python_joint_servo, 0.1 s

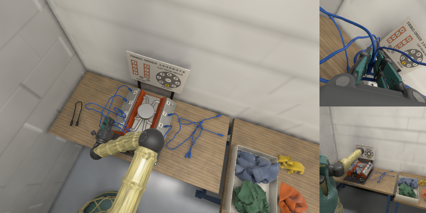R joints 96 32 39 116 -4 97 107, 778 -210 230, 95 -28 -12, -19 -85 49, 15. Torso joints 813. Base. Camera 387 -454 1303, 39 -11 -91, -13 -99 6
arm.servo_j([1.681, 0.561, 0.681, 2.030, -0.063, 1.691, 1.866])
arm.gripper.move(0.015)
torso.move(0.813)
base.move(0.000, 0.000, 0.000)

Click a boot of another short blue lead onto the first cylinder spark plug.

arm.servo_j([1.679, 0.562, 0.680, 2.030, -0.066, 1.692, 1.868])
arm.gripper.move(0.000)
